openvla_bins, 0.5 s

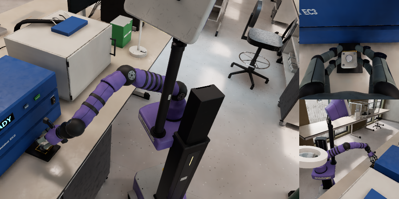R -494 184 1129, -77 28 58, 34 -59 74, 31, tips 18 -24 147, 18 23 146, -18 27 147, -18 -27 147. Camera 1031, 13 -75 -65

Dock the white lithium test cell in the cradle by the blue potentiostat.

116 142 143 128 128 128 64 128 128 128 128 128 128 128 126 126 128 131 126
